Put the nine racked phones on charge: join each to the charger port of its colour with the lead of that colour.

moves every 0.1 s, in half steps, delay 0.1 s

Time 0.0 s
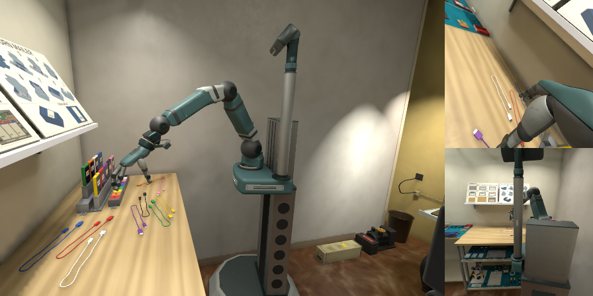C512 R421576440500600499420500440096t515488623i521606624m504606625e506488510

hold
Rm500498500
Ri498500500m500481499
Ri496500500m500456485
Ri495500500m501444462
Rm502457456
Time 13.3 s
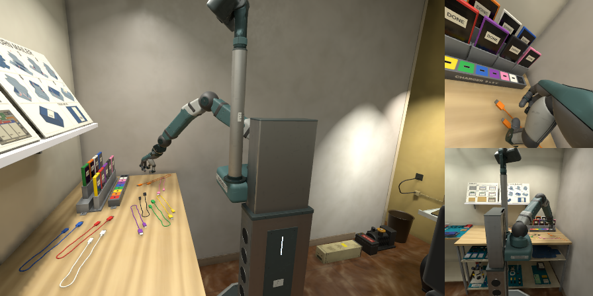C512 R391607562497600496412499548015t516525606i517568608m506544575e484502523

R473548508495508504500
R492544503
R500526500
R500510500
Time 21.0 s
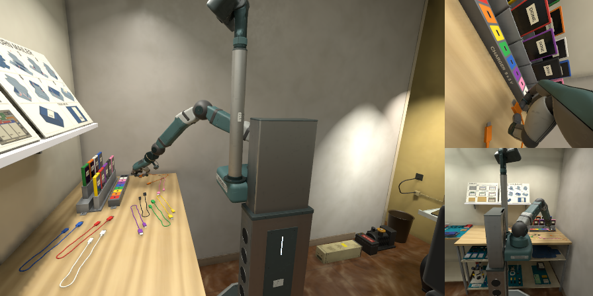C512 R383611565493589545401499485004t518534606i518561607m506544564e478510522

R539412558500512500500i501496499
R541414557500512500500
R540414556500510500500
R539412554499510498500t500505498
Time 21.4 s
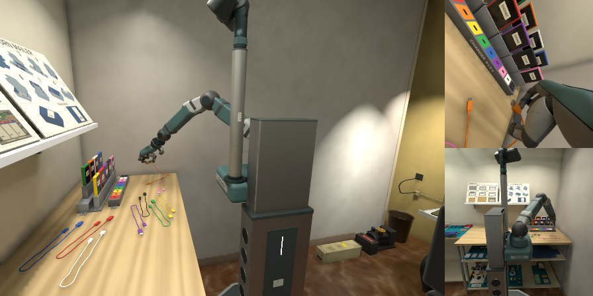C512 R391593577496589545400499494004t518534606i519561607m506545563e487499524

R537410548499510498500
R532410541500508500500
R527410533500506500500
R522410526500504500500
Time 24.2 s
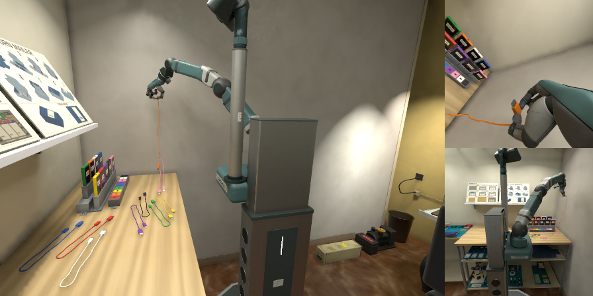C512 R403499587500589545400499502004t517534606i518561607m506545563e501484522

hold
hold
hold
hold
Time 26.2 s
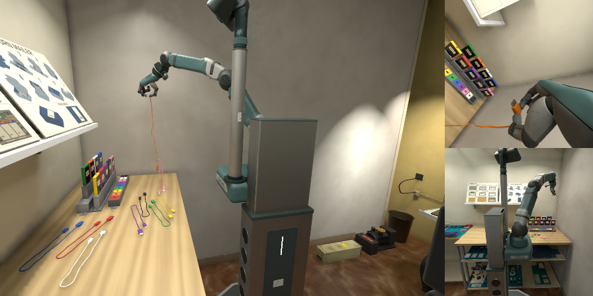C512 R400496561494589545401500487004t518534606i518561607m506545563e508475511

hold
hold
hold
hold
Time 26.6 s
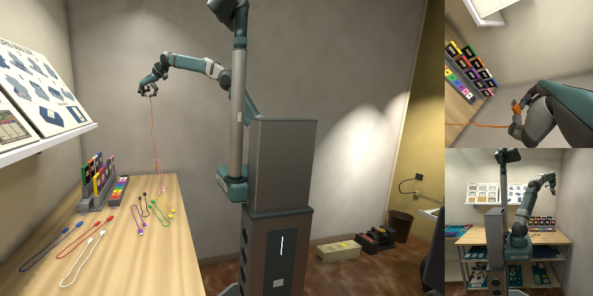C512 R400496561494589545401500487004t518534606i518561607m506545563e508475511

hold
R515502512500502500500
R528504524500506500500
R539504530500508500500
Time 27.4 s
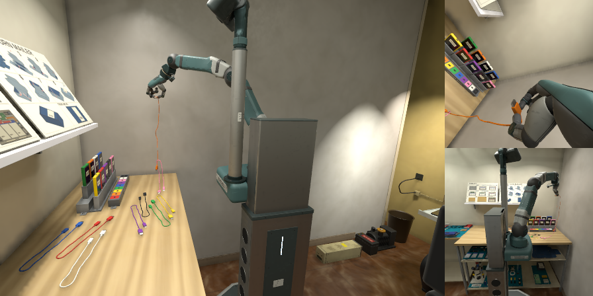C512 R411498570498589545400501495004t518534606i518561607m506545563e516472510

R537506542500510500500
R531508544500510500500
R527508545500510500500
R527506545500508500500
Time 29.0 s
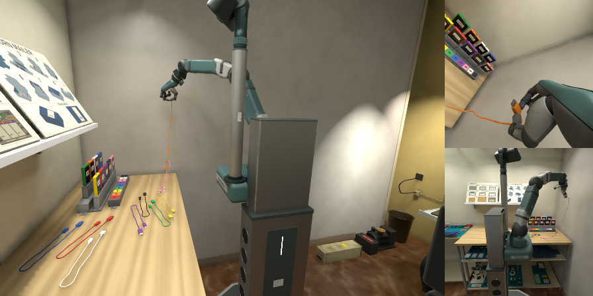C512 R423501588504589545400501508004t518534606i518561607m506545563e520471514

hold
hold
hold
R484496485500496500500
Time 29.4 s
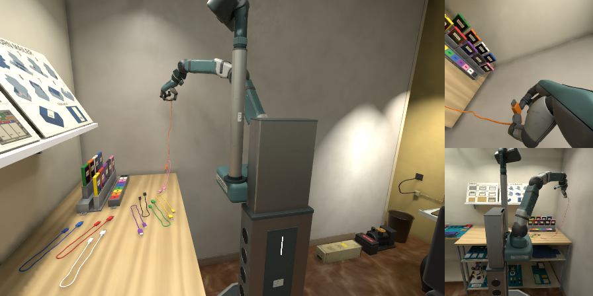C512 R423501588504589545400501508004t518534606i518561607m506545563e520471514

R467492469500492500500
R458490462500490500500
R458488460500490500500
R457488458501490502500
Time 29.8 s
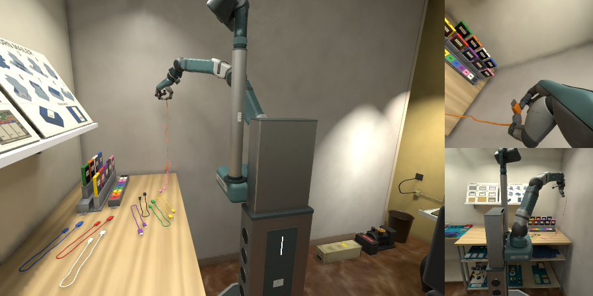C512 R415499580501589546400501502004t518534606i518561607m506545563e516473514

R457488454501490502500
R462484454501490502500
R464476456501492502500
R472466459501492504500
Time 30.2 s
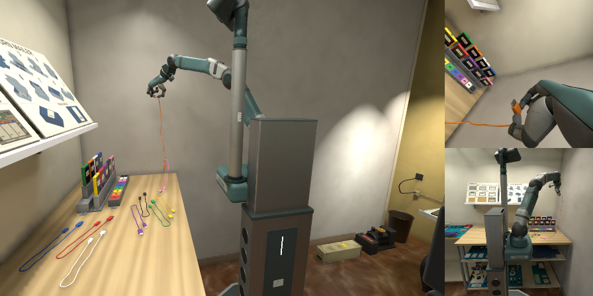C512 R407496572497589546400500495004t518534606i518561607m506545563e512474513

R478456463501494504500
R488450468502494506500
R493446475503496508500
R498440477503496508500
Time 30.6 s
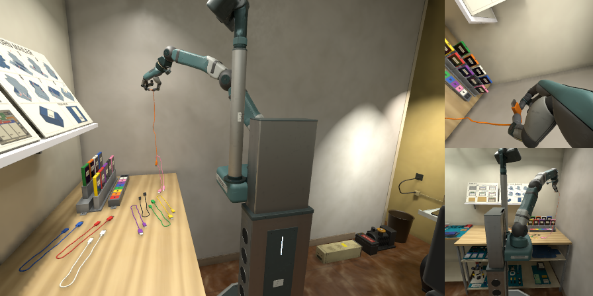C512 R403485565491588547401495490004t518534606i518561607m506545563e509476512

R499442479502496506500
R500448483502498506500
R501456487502498506500
R501472491
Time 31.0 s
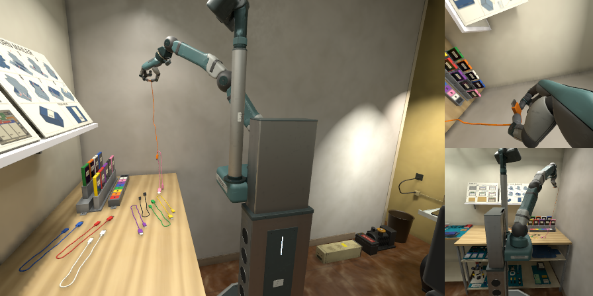C512 R402475561487587548401492488004t518534606i518561607m506545563e506477512

hold
hold
hold
hold
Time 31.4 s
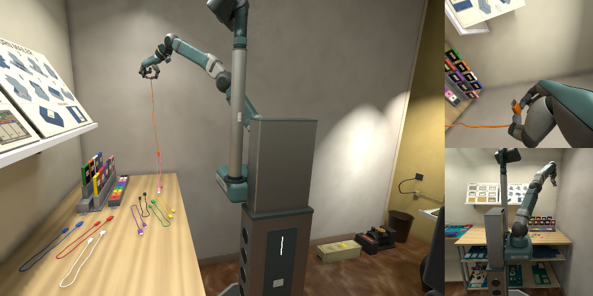C512 R402472560486586548401491487004t518534606i518561607m506545563e505478512

hold
hold
hold
hold
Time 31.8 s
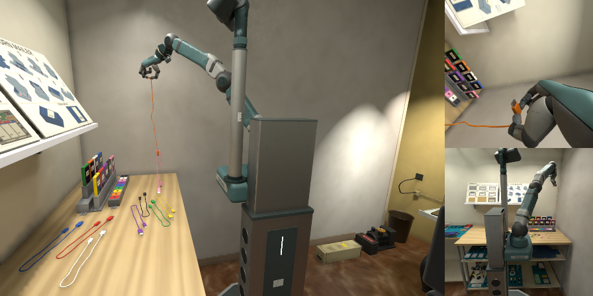C512 R402472560486586548401491487004t518534606i518561607m506545563e505478512

hold
hold
hold
hold
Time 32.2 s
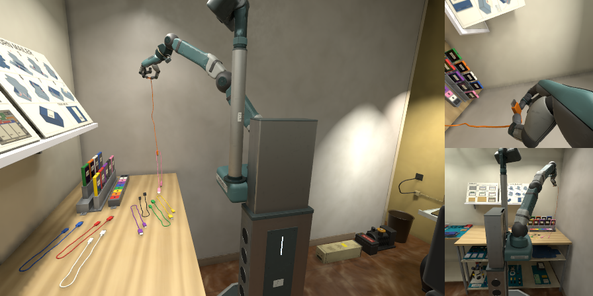C512 R402472560486586548401491487004t518534606i518561607m506545563e505478512

hold
hold
hold
hold
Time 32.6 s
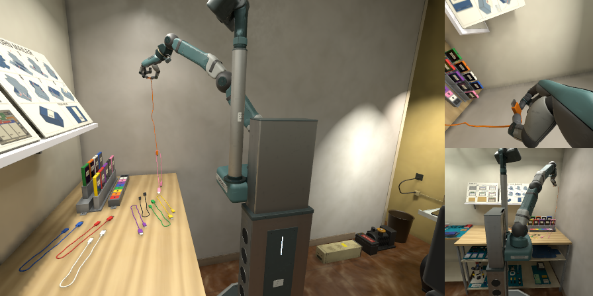C512 R402472560486586548401491487004t518534606i518561607m506545563e505478512

hold
hold
R502516510499502498500
R501534519498502494500
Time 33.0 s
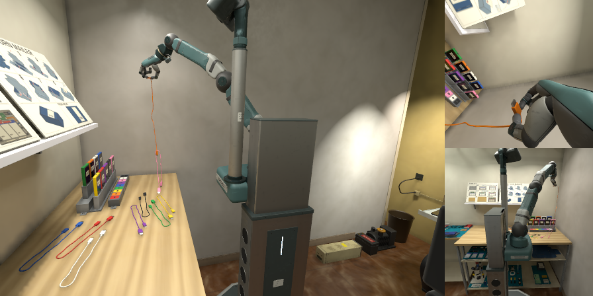C512 R402473560486586548401491488004t518534606i518561607m506545563e505478512

R501542525497504492500
R499544526497504492500
R501544525497504492500
R504544522498504494500
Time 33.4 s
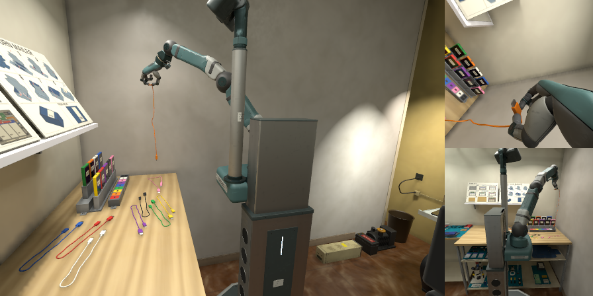C512 R402482566492588547401496490004t518534606i518561607m506545563e505478513

R504548518498502494500
R507548512499502496500
R507548508499502498500
R508548504
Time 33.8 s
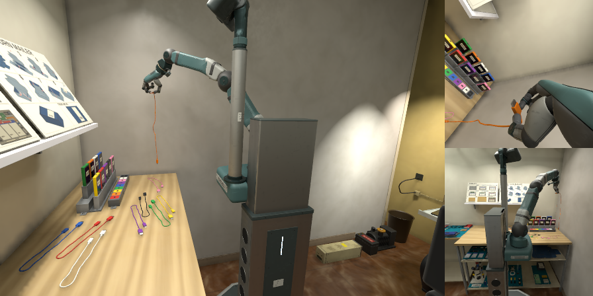C512 R404494569496589546400500492004t518534606i518561607m506545563e509476513

R508550499
R508550497
R506544498
R506538498
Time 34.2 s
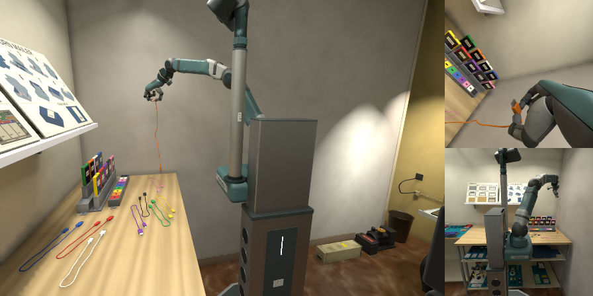C512 R405504569496589546400500493004t518534606i518561607m506545563e513473511

R504522499
hold
R500500500
hold
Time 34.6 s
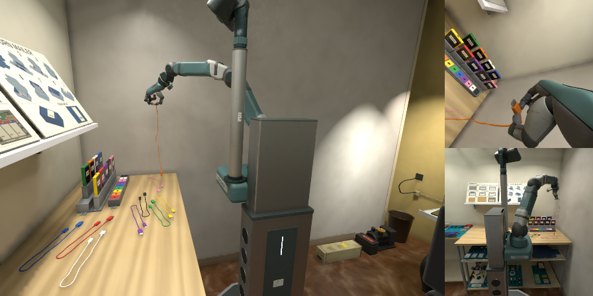C512 R405507569496589546400500493004t518534606i518561607m506545563e514473511

hold
hold
hold
hold
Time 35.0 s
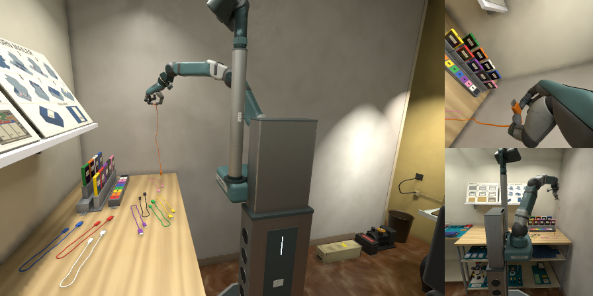C512 R405507569496589546400500493004t518534606i518561607m506545563e514473511

hold
R506482500
R511464500499502498500
R513450500
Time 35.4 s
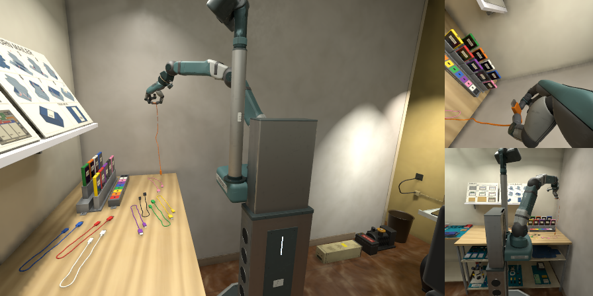C512 R406505569496589546400500493004t518534606i518561607m506545563e514472510

R512448498
R510448492
R507452485500500500500
R497464474500496500500
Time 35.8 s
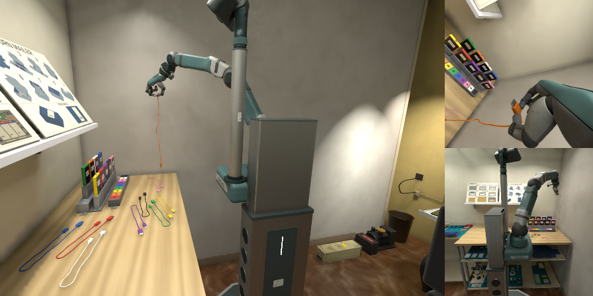C512 R408493567497589545400500493004t518534606i518561607m506545563e514473511

R488476462500494500500
R485486461500492500500
R490490467500494500500
R495494481
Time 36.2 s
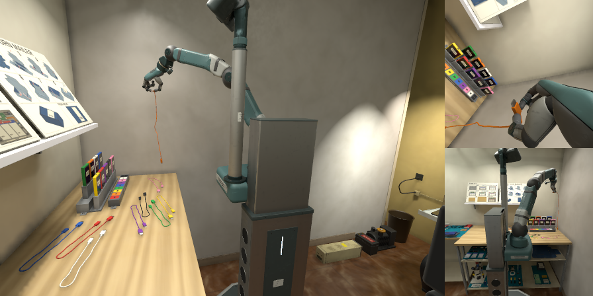C512 R406489559495589545401500488004t518534606i518561607m506545563e512473509

hold
hold
hold
hold
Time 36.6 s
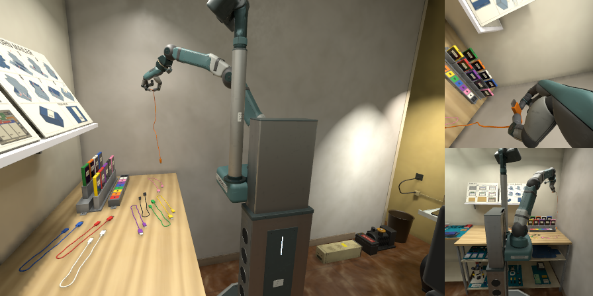C512 R406489559494589545401500488004t518534606i518561607m506545563e512473509

hold
hold
hold
B497500500
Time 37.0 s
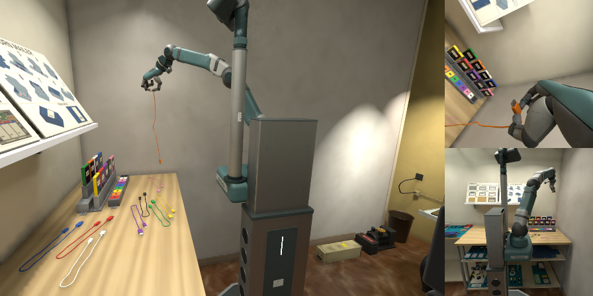C512 R406489559494589545401500488004t518534606i518561607m506545563e512473509

B491500500
B482500500
B474500499
B466500499
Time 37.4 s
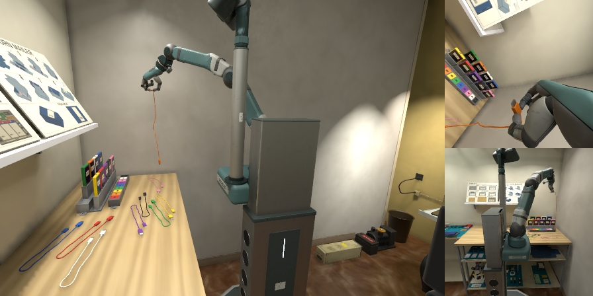C512 R407489552495589545401500488004t518534606i518561607m506545563e514473502

B460500499
B453500499
Rt500504498 B447500499
B442500499
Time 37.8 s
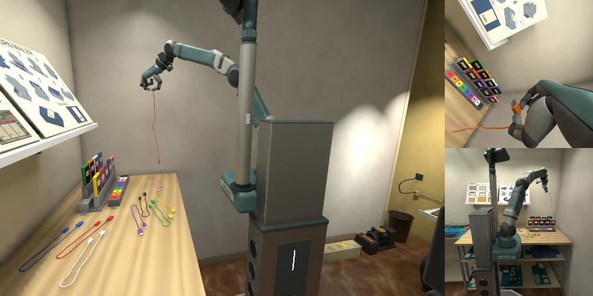C512 R412489536495589545401500488004t518534606i518561607m506545563e518473489

B438500499
B434500499
B431500499
B429500499
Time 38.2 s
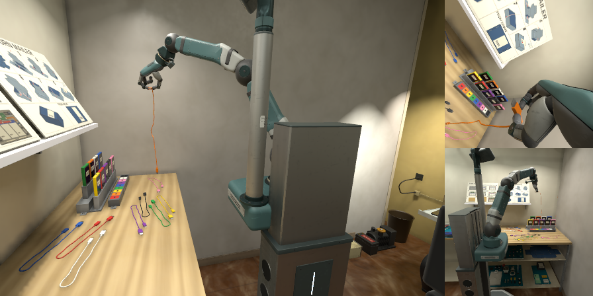C512 R419489510495589545401500488004t517534606i518561607m506545563e524473463

B428500499
B428500499
B430500499
B431500499
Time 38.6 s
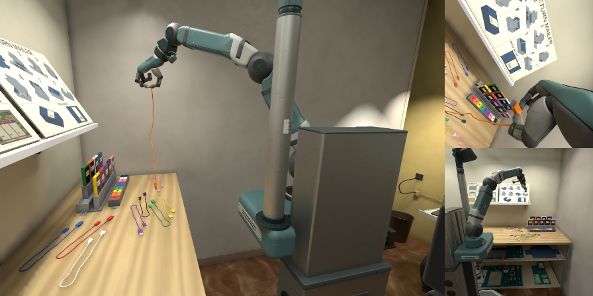C512 R427489480495589545401500488004t517534606i518561607m506545563e532473433

B434500499
B438500499
B442500499
B447500499
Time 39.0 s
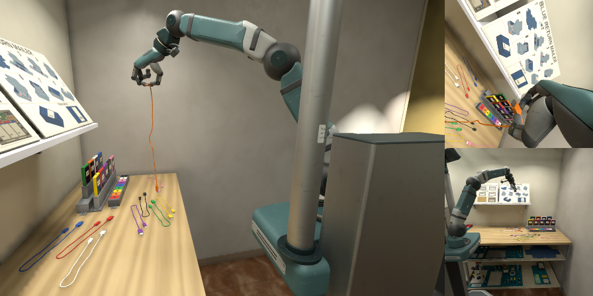C512 R435489450495589545401500489004t517534606i518561607m506545563e541473400

B453500499
B460500499
B467500499
B474500499
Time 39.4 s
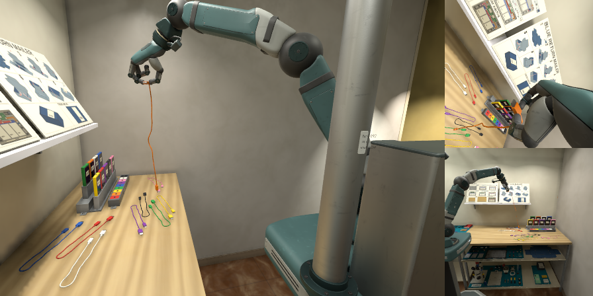C512 R439489435495589545401500489004t517534606i518561607m506545563e544473386

B482500500
B490500500
hold
hold
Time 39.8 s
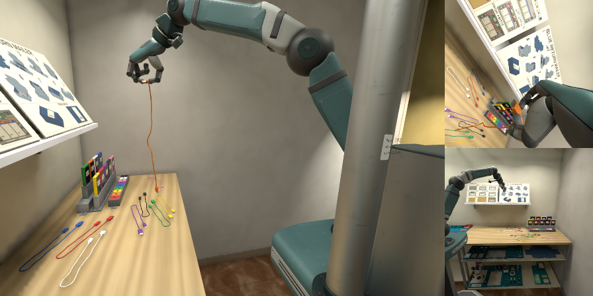C512 R440489428495589545401500489004t517534606i518561607m506545563e546473377

hold
hold
hold
hold
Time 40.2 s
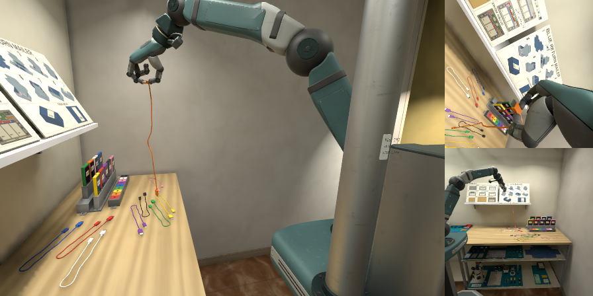C512 R440489429495589545401500489004t517534606i518561607m506545563e546473377

hold
hold
hold
hold
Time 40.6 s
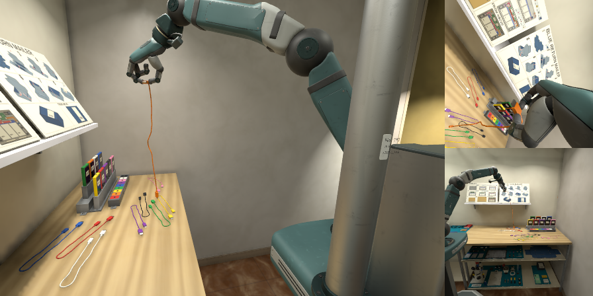C512 R440489429495589545401500489004t517534606i518561607m506545563e546473377

hold
hold
hold
hold
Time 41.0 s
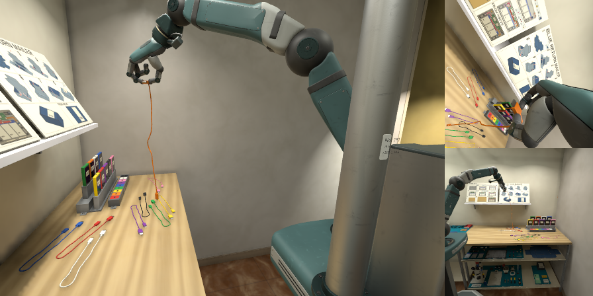C512 R440489429495589545401500489004t517534606i518561607m506545563e546473377

hold
hold
hold
hold
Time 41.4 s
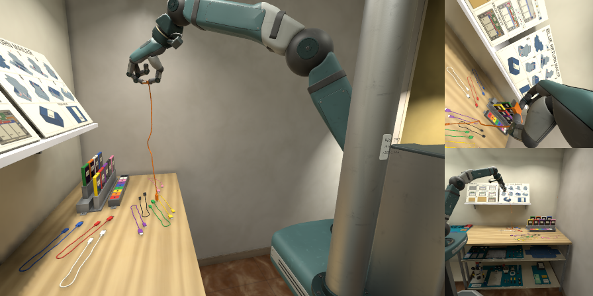C512 R440489429495589545401500489004t517534606i518561607m506545563e546473377

hold
hold
hold
hold
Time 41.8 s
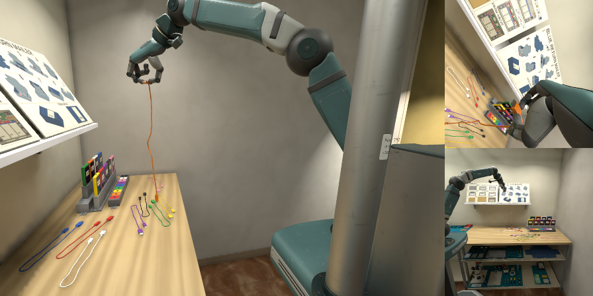C512 R440489429495589545401500489004t517534606i518561607m506545563e546473377

hold
hold
hold
R500524500
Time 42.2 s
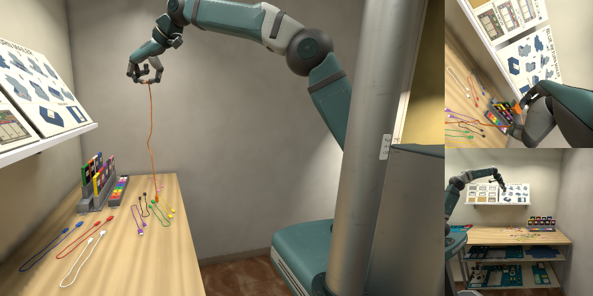C512 R440489429495589545401500489004t517534606i518561607m506545563e546473377

R500550500
R501574502
R502588499
R503596486500498500500
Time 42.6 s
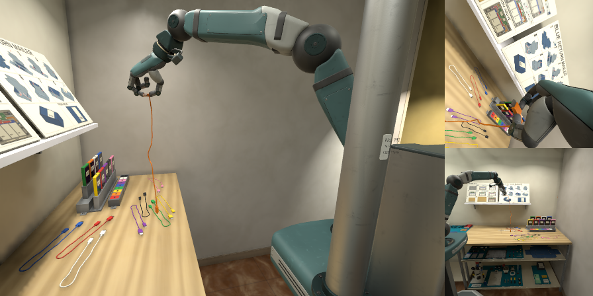C512 R440503429495589545401500489004t517534606i518561607m506545563e551471376

R507594467500494500500
R513584444500490500500t500504498
R518572424500488500500t500505498i501495498
R521566417500486500500
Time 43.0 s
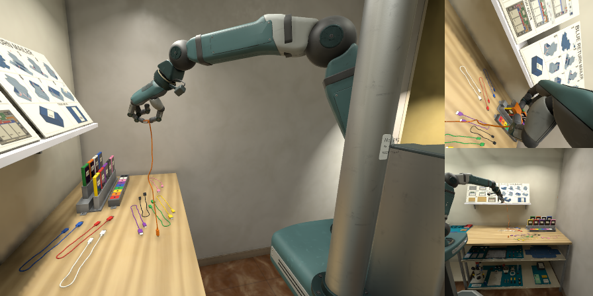C512 R442520420493589545401500484004t517534606i518561607m506545563e555469372

R523566414500486500500t500506497i501494497
R520566413500486500500t500507497i501493497
R520568413499486498500t500508496i501492496
R521568415499486498500t501509495i502491495
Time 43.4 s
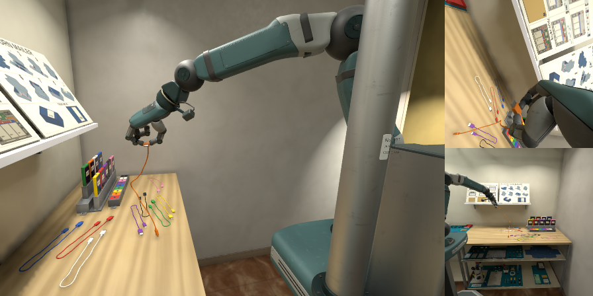C512 R447535403488589544404500474004t517534606i518561608m506545563e562466367

R521570415498486501500t501510495i502490495
R521570417498486501500
R524572418497486499500
R523574420495488498500
